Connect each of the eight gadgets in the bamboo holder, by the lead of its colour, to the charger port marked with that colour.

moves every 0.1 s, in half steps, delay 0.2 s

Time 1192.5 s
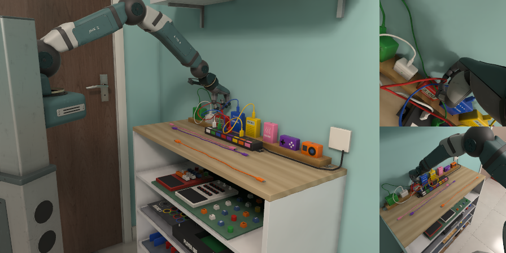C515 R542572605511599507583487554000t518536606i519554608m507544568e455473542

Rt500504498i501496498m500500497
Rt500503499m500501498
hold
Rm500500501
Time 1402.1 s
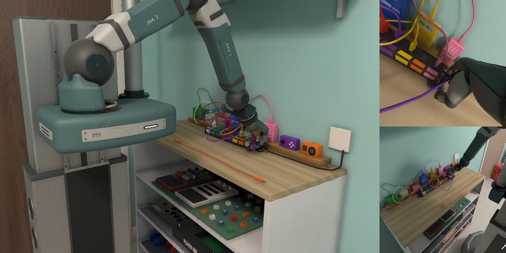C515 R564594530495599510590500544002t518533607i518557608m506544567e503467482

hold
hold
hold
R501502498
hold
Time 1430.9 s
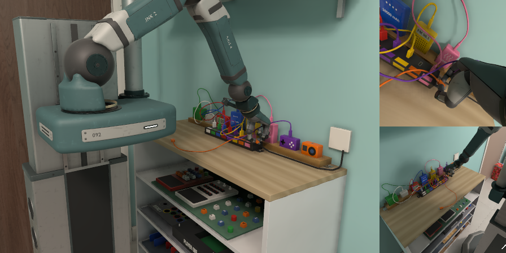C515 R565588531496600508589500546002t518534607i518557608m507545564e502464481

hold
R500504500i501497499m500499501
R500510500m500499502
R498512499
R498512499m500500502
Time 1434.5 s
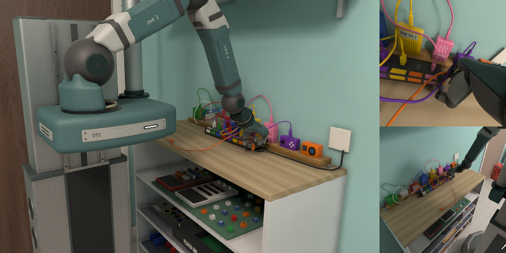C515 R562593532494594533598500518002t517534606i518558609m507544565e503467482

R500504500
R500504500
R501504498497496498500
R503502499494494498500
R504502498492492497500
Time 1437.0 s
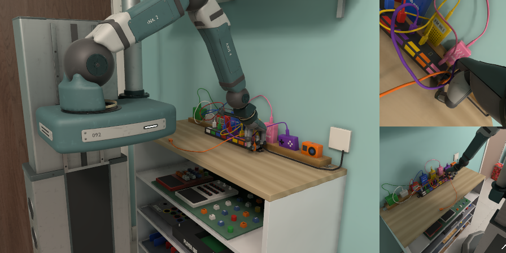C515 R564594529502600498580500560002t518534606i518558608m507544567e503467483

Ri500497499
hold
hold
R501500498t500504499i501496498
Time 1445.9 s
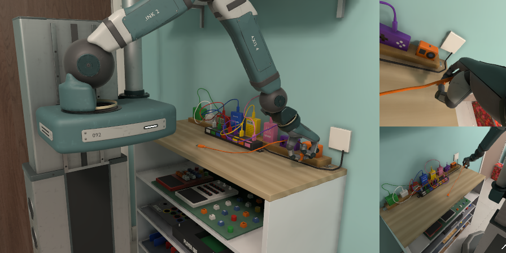C515 R589584485505599512599494511001t518534606i519557608m507544563e510462459

R523450541486474477500
R533458545487476475500
R541466548487476475500
R543474547486476474500
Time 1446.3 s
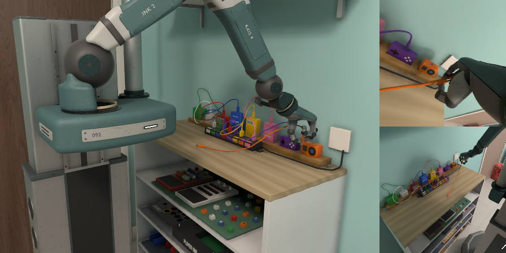C515 R595574493520598505593479531001t518534606i519557608m507544563e507459461

R549488546486478474500
R549502541487482475500t501511495i501490494m500501499
R533504526493488486500
R511502509497496493500t502513494i503488493
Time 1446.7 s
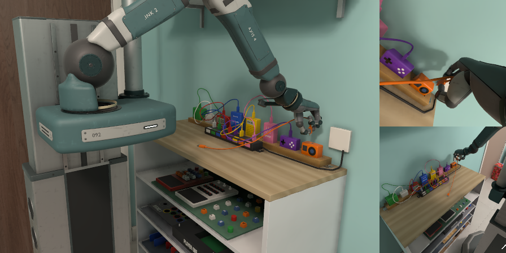C515 R606570502538593499581467548001t517534606i518557608m507545563e510464465

Rt502512494i503489494
Rt501510495i502491495
hold
hold
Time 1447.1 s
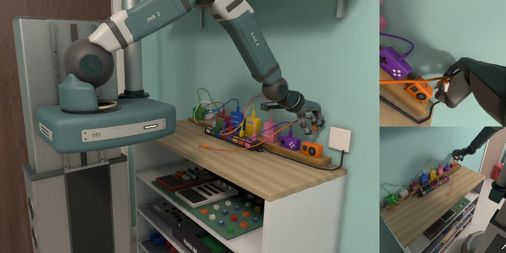C515 R607571503540592499579466550002t518535606i523557608m507545562e511465466

hold
R500498500
hold
hold
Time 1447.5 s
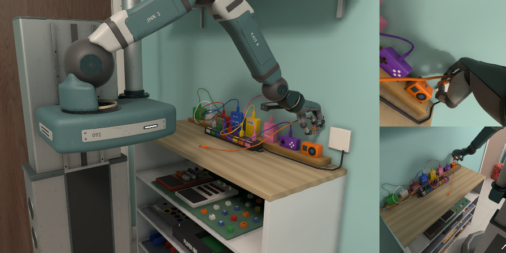C515 R607571503540592499579466550002t517535606i519557608m507545562e511465466

hold
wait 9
R499510502504502500500
R501520503506504502500
R502524504508504503500
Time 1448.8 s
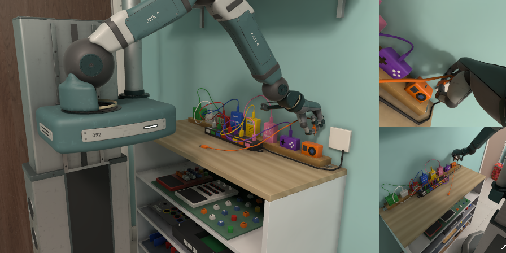C515 R607571503540592499580465550002t517535606i519557608m507545562e511466466

R502522504509504501500
R501520503507504500500
R501516503504502500500
R500512500
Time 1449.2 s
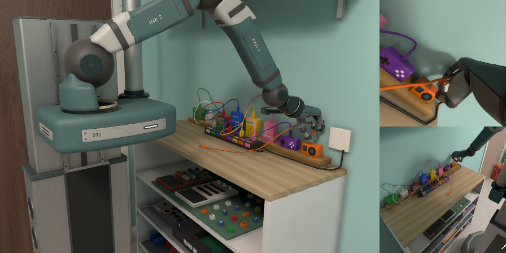C515 R608576504539592503582463545002t517535606i519557608m507545562e513470467

R500506500
R500504500
R500504500
hold
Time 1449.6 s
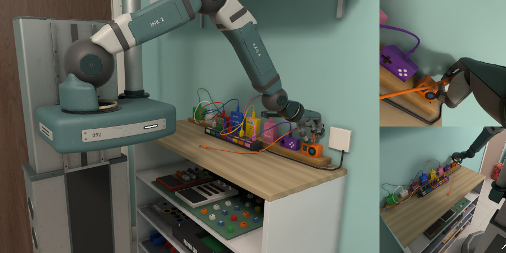C515 R608578505539592504582463544002t517535606i519557608m507545562e514471467

Ri502489494
Rt502512494i502488493
Rt502514492i502486491
Rt502516491i502484490
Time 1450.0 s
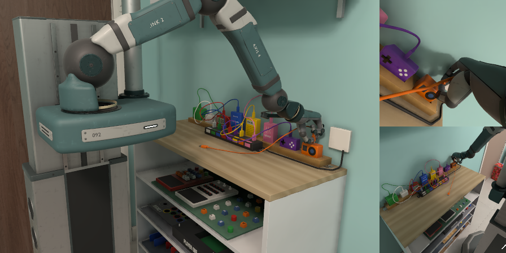C515 R608578505539592504582463544002t517535606i519557608m507545562e514471467

Rt503518490i503483489
Rt503520488i503481487
Ri503481487
hold
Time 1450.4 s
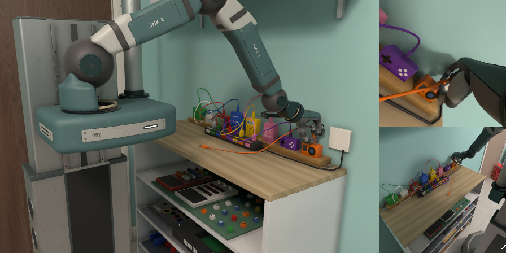C515 R608578505539592504582463544002t517535606i519557608m507545562e514471467

hold
R500498500
R500494500
hold
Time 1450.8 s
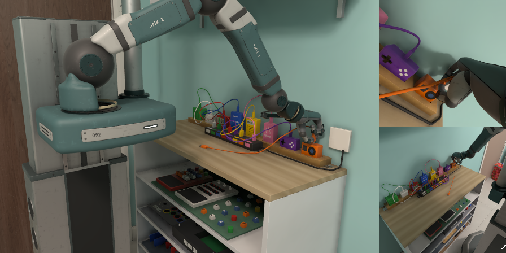C515 R608578505539592504582463544001t517535606i519557608m507545562e514471467

hold
R499498502
R497498505
hold
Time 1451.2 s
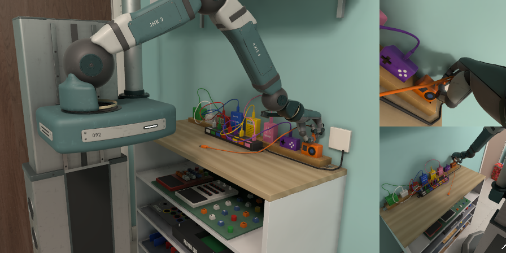C515 R608578505539592504582463544001t517535606i519557608m507545562e513471467

hold
R500502500
hold
R499504502
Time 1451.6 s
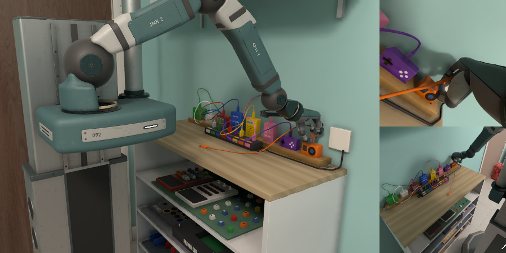C515 R608577505539592504582463544001t517535606i519557608m507545562e513471467

R499504502
R500504500
R498504499
R498504499
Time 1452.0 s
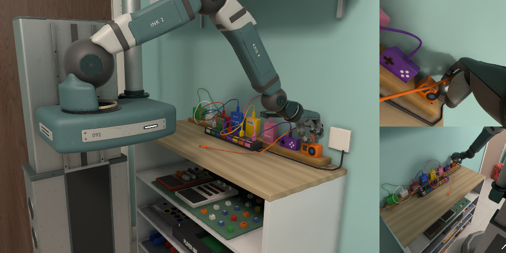C515 R608578506539592504582463544001t517535606i519557608m507545562e514471468

hold
hold
hold
hold
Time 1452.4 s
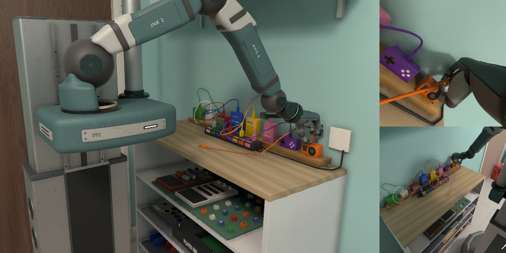C515 R607579506539592504582463544001t517535606i519557608m507545562e514471468

R500502500498500506500
R500502500496500509500
R498500499495500511500
R498500499494500513500
R498502499494500513500
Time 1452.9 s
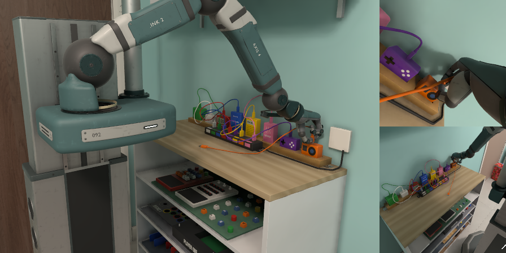C515 R607579505535594503583467545001t517535606i519557608m507545562e513471468

R498502499495500511500
R498502499494500513500
R498504499496500514500
hold
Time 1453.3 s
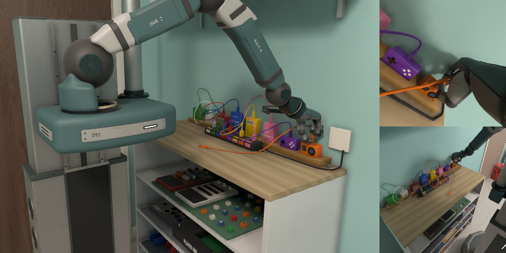C515 R606579505527596500586476546001t517535606i518557608m507545562e513470467

hold
R501504498498500503500
hold
hold
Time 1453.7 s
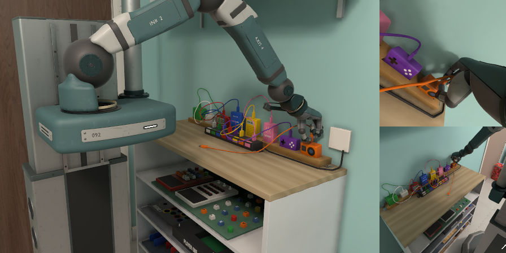C515 R606578505523597499587480546001t517535606i518557608m507545562e513470467

hold
Rt503523485i505478484
Rt504526482i506476481
Rt504526481i506475480
R502506501
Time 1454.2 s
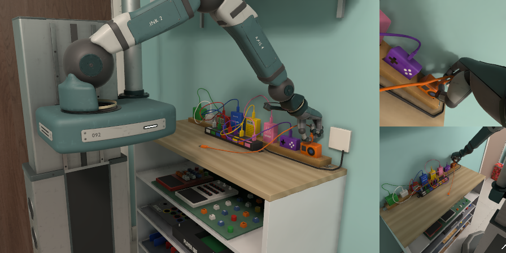C515 R606578505523597498587481546001t517535606i518557608m507545562e513470467

hold
R502508501
R502510501
R502512501
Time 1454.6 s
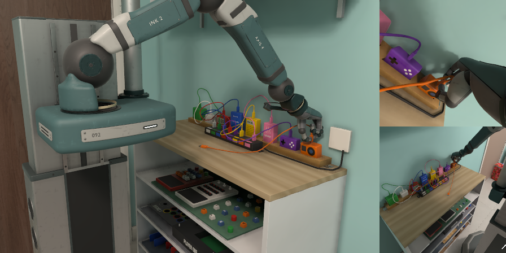C515 R606578505523597498587481546001t517535606i518557608m507545562e513470467

R503512499
R503514499
hold
Rt504527481
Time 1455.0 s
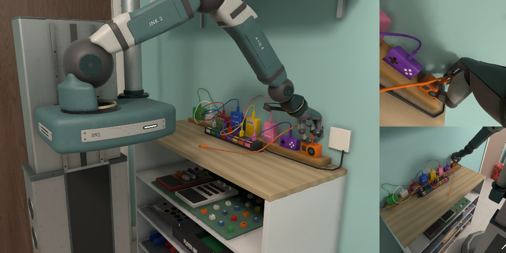C515 R606579505523597499587480546001t517535606i518557608m507545562e513470468

hold
hold
hold
hold
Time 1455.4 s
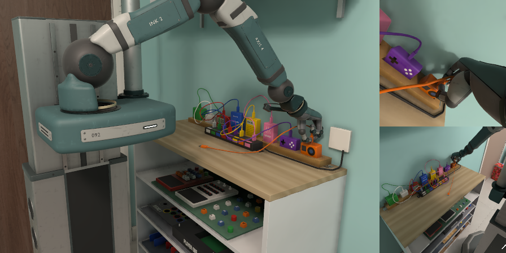C515 R606579505523597499587480546001t516536606i518558609m507545562e513470468

hold
R501514498
R500516500
R500518500
R501516498
R501518498
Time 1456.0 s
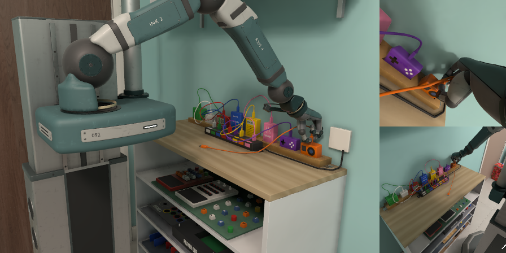C515 R606580505523597499587480546001t516536606i518558609m507545562e513471468

hold
hold
hold
hold
hold
R501520498
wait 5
R501522498
hold
hold
R501520498
R500514500
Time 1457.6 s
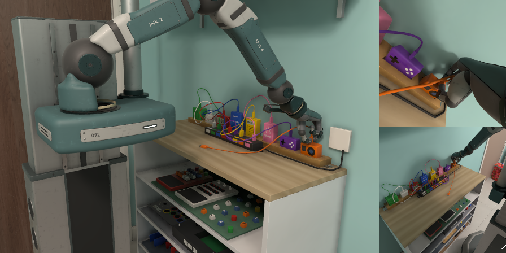C515 R606580505524597499587479546001t516536606i518558609m507545562e513471468

R500510500
R500504500
R500500500
R502498501
hold
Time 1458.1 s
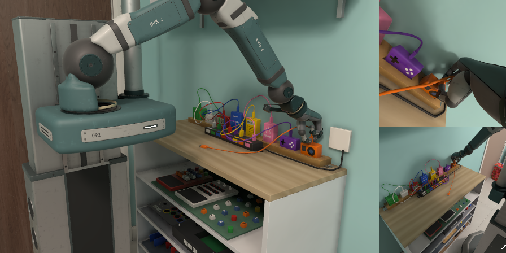C515 R606580505523597499587480546001t516536606i518558609m507545562e513470468

hold
R500500500t502515491i503485491
Rt500500499i500499500
Rt500498500i500502500
R500500500t500495500i499504500
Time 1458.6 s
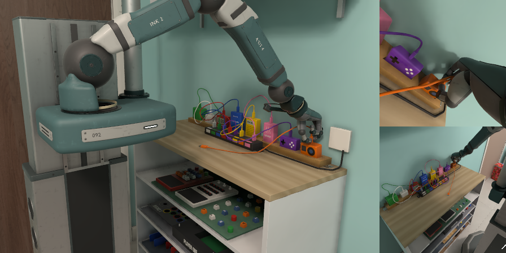C515 R606580505522597499587481546001t516536607i518558609m507545562e513470468

Ri499504500
hold
Rt501500500i499504500
Rt500501500
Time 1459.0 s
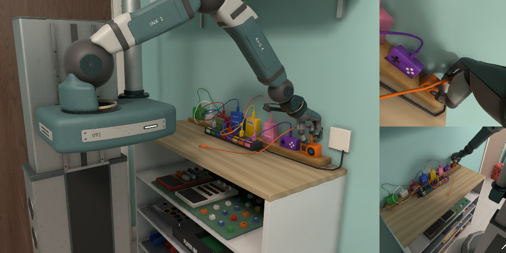C515 R605580505522598498587481546006t516531606i518559609m507545562e513470468

R503496502i499504500
R503488502i499504501
R504478500i499505501
R504472500
R506472499
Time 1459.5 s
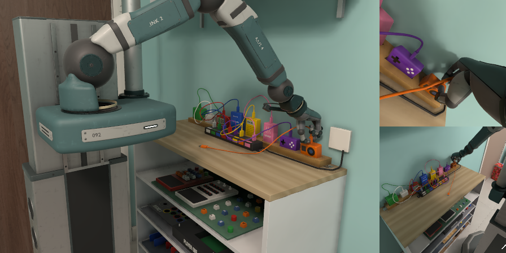C515 R605578505522598498587481546006t516532607i518560609m507545562e512469467

R508476491i499505500
R513478480498502499500
R512478470497502498500
R507478464496502500500
